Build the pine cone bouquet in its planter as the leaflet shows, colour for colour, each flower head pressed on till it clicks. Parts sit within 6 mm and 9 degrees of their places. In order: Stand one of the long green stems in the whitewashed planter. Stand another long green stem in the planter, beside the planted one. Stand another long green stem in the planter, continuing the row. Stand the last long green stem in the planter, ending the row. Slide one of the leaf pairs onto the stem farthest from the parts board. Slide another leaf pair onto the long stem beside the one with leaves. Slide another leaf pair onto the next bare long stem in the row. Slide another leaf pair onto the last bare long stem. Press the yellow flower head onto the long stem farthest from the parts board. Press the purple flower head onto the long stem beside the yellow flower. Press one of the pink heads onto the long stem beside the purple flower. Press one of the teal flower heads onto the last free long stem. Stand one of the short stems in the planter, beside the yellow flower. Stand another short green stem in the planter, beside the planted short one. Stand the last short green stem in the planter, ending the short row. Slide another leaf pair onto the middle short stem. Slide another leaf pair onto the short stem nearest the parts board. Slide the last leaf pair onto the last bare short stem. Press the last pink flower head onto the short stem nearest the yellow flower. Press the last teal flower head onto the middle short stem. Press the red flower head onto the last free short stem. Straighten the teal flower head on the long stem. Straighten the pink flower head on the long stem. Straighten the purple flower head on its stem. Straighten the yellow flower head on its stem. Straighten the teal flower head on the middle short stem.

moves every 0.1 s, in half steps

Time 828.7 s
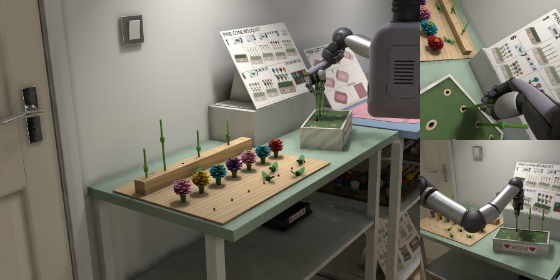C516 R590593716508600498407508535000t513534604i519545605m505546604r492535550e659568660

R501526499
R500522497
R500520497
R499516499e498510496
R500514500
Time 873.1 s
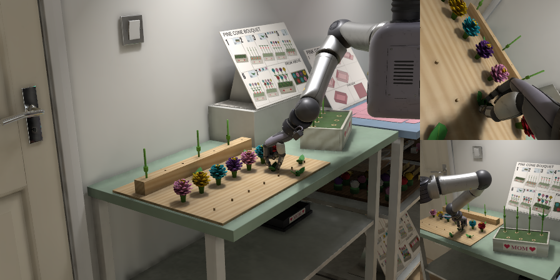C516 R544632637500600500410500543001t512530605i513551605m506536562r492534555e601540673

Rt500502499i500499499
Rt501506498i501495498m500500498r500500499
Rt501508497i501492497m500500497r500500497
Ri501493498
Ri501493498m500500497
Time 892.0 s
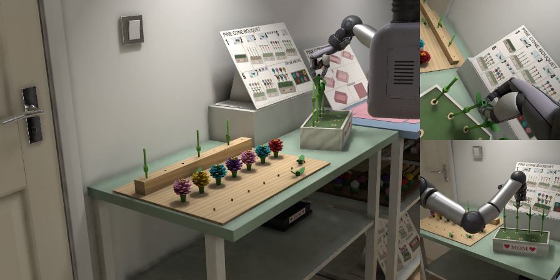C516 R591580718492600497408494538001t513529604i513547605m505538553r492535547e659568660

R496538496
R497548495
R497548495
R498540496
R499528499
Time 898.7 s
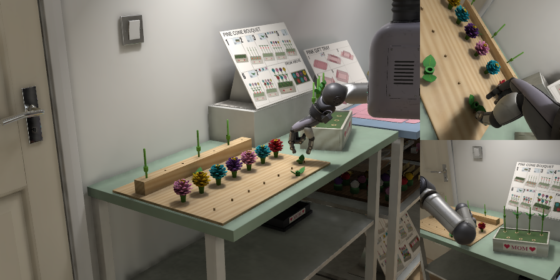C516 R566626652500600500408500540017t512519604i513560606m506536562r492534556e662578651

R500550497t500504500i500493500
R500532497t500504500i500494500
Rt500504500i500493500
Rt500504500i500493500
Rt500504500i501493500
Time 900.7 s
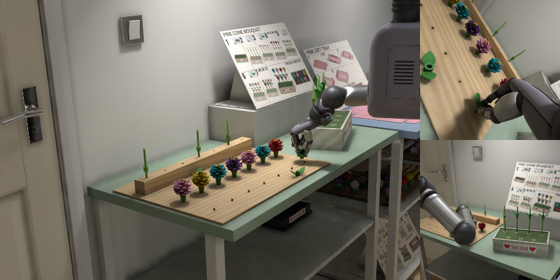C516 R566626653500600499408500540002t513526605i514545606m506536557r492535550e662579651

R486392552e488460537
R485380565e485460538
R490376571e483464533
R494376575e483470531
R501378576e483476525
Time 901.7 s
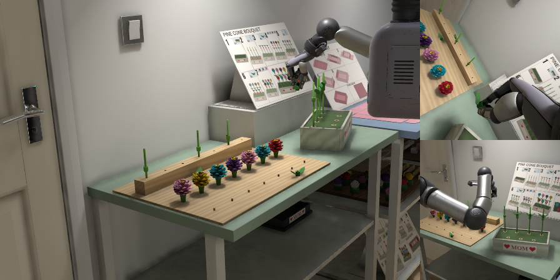C516 R568578685500600500408500539002t513526605i514545606m506536557r492535550e656566663

R566418591t501508498i501494498m500501499e493498505
R577440588t501509497i501493497m500501498r500500499e504500498
R576476574i502491497r500501498e519502488
R567508554t501509497m500500498
R544530532m500500498r500501498
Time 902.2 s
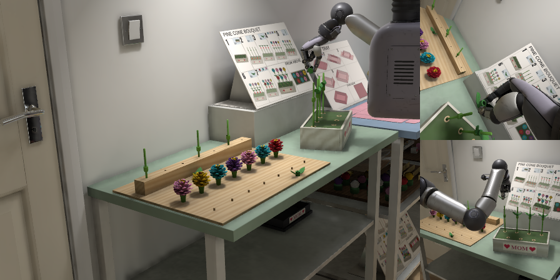C516 R582571701500600500408500538002t513527604i514545606m506537555r492536548e657566662

R522534514m500500498
R507526504t500505499i500493498
Rt501503499i500495498m500500501r500499501
Rt501504499m500500502r500499502
Rm500500503
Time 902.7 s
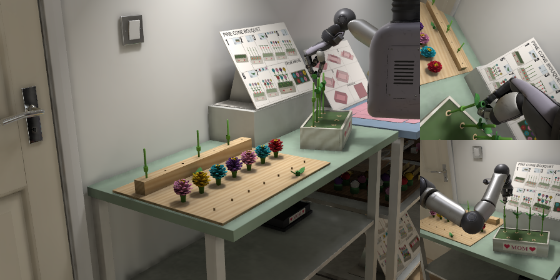C516 R584575702500600501408500539003t513525605i514543605m506537555r492535549e659568660

Ri500498499r500499502
hold
hold
hold
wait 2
R496506496496506507500
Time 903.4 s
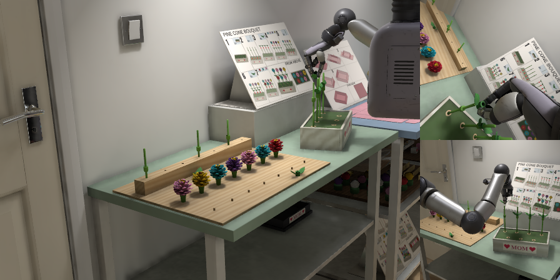C516 R584575702500600501408500539003t513525605i514543605m506537556r492534550e659568660

R493512496492510515500
R494514497491508513500
R496512499495504509500
R497512500
R497512500
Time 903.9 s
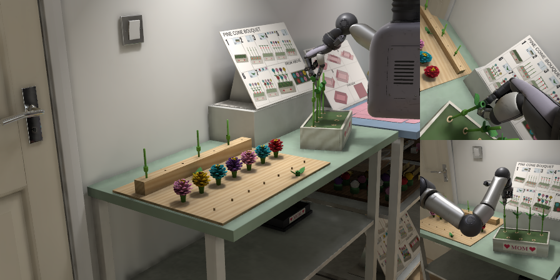C516 R583577702493600497410495543003t513525605i514543605m506537556r492534550e660571658

R499510499
R500510497
hold
hold
R499500499
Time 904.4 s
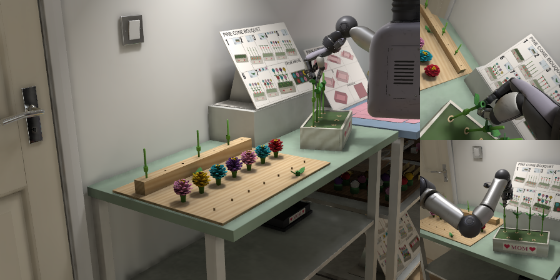C516 R583579702493600497410495543003t513525605i514543605m506537556r492534550e661572657

hold
hold
R499510499
R499522499
R499538499
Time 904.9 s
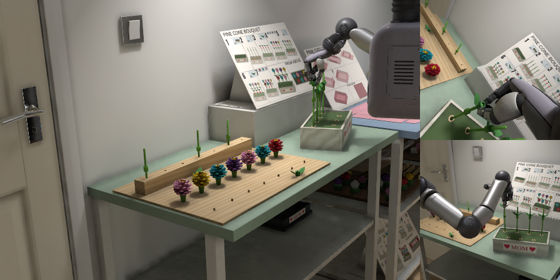C516 R583581702493600497410495543003t513525605i514543605m506537556r492534550e661572657

R499548499e505520483
R498548496
R498542496
R497528497
R499518499
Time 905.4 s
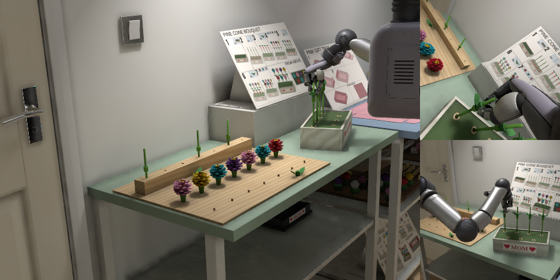C516 R583590702493600497410495543003t513525605i514543605m506537556r492534550e662576653

hold
hold
hold
hold
Rt500505499
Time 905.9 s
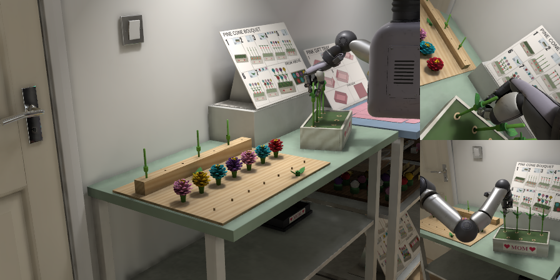C516 R583591702493600497410495543003t513525605i514543605m506537556r492534550e662576653

Rt500502500i500499500
Rt500499500i500501500
Rt500498500i500502501
Rt500497500i499504501
Rt500496500i499505501
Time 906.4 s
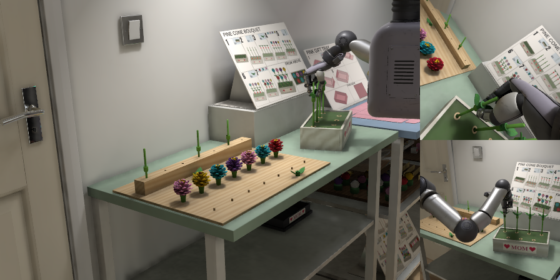C516 R583591702493600497410495543008t513521605i513546606m506537556r492534550e662576653

Rt500494500i499513500m500499503r500500502
Rt500498499i499511499m500499504r500499504
Rt500502500i499508499m500500504
Rt500504500i500503499r500500503
Rm500500502
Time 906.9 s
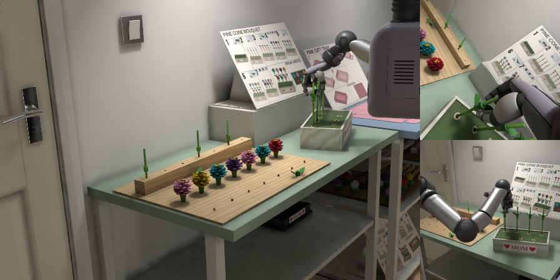C516 R583591702493600497410495543013t513521605i513557605m506537561r492534555e662576653

hold
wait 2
R499486499t500492500i500508500
R499472499t500483500i500517500
R499452499t500482500i500518500
R495438493e490484520
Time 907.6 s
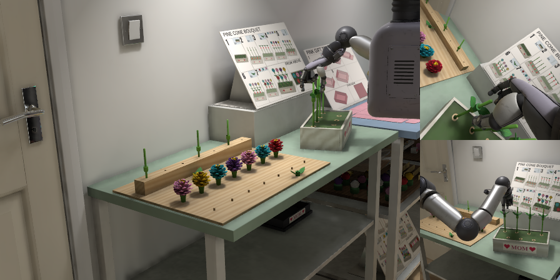C516 R583586702493600497410495543037t513506605i513573606m506537562r492534555e662574654

R477422474e483476528
R456418450e478468534
R431428425501502499500e478460537
R417450407503502497500e477456538
R408470396e472450540
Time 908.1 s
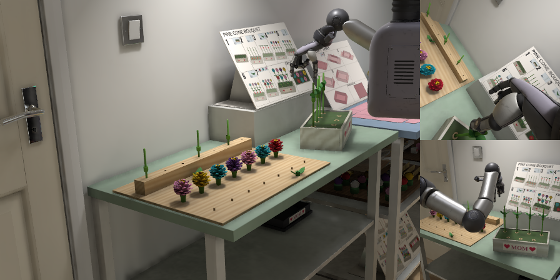C516 R572572690494600498410496543042t513502605i513576605m506537562r492534555e658568661

R405482393e468444541
R405492393503502500500
R403500392504502498500
R405506391
R405510391503502497500
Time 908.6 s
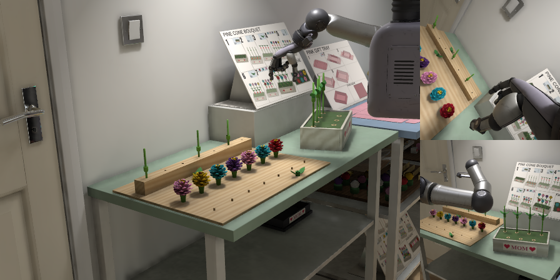C516 R553571668496600500410496544042t513502605i513576605m506537562r492534555e649551670

R406516392504502496500
R405520393504502496500
R405524393505502497500
R403526392505502497500
R405530393505502497500e336404461
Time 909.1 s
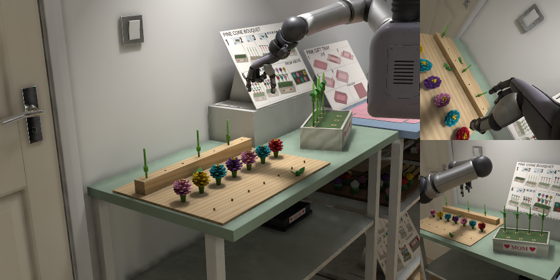C516 R534576646500600504411498546042t513502605i513576605m506537562r492534555e623521673

R405534393504502498500e334434448
R405536393504502498500e339460439
R406540392504502498500e344478428
R408544393503502497500e354496420
R409546395503502497500e365510414
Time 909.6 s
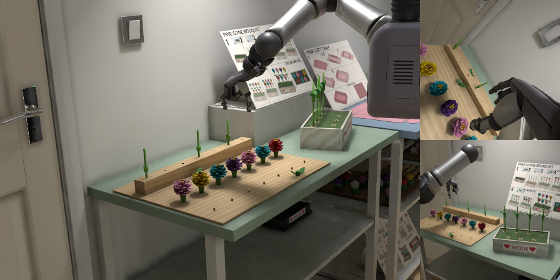C516 R515584624503600508412499548042t513502605i513576605m506537562r492534555e589511659

R412550397503502497500e376524411
R414554399504502498500e386534406
R414558401e397546402
R414564404503500500500e408558402
R417570410e419568401
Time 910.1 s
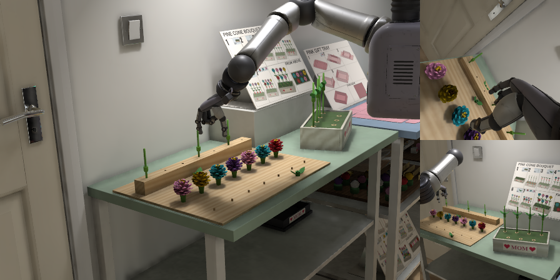C516 R497597604505599510413499549042t513502605i513576605m506537562r492534555e566518639

R426576418503500500500e432574405
R443582438e450574423
R461580462
R481570488
R496554504
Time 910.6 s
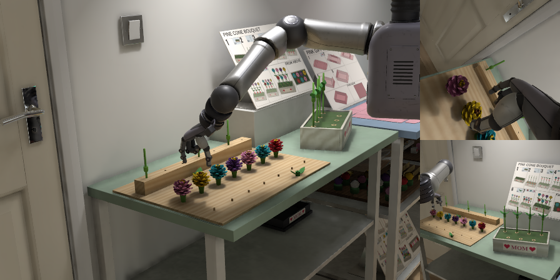C516 R487613594505599511413499549042t513502605i513576605m506537562r492534555e555533624

R503532508
hold
R501502501
hold
hold
hold
hold
R503498500
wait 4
Rt500499500i500501500m499500501
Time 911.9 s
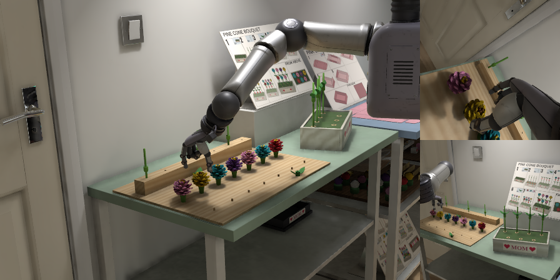C516 R488616595505599511413499549042t513502605i513576605m506537562r492534555e555535624

Rt500497500i502504500m499501510
Rt500493500i504509500m499510528
Rt500490499i505509500m499535539
Rt500491499i505508499m501546532
Rm501537515
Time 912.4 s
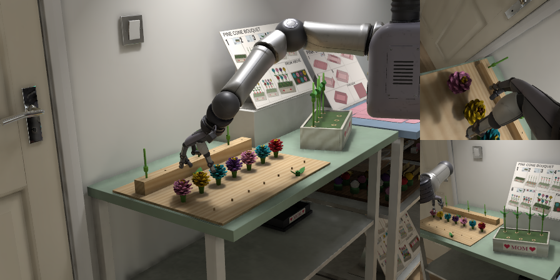C516 R488616595505599511413499549077t513491604i519588605m505574606r492534555e555535624

Rt500497499m501524501
Rm500511499
Rm500506499
hold
hold
R507518504t500509501i500495501m500495500
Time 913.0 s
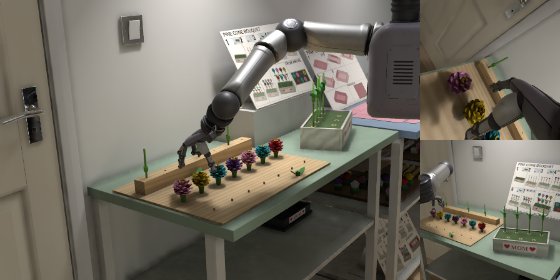C516 R488616595505599511413499549081t513490603i520589604m505589605r492534555e555535624

R512536508500502500500
R513546512i500494500m500495500
R512542511i500496500m500495500
R509526508t500506501m500497500
Rt500500501m500497500
